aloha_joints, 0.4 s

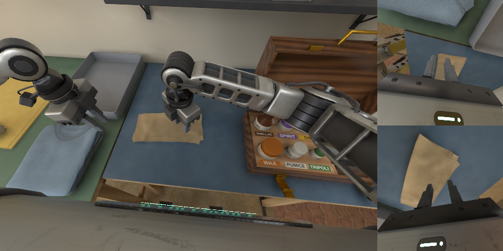R joints 62 6 -78 95 -117 100 129, 365 50 75, 0 0 -100, -71 -70 0, 36. L joints 86 82 -98 127 91 -73 -47, 322 286 117, 0 -20 -98, 100 0 0, 21. Torso joints 424. Base. Head 5 58. Camera 109 6 482, 53 5 -85, 9 -100 0
[1.497, 1.436, -1.708, 2.213, 1.584, -1.275, -0.821, 0.19, 1.091, 0.098, -1.368, 1.651, -2.042, 1.744, 2.253, 0.33, 0.424, 0.000, 0.000, 0.000, 0.087, 1.011]

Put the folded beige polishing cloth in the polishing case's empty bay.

[1.527, 1.548, -1.663, 2.198, 1.702, -1.318, -0.959, 0.25, 1.131, 0.037, -1.412, 1.540, -2.016, 1.688, 1.942, 0.42, 0.424, 0.000, 0.000, 0.000, 0.087, 1.010]
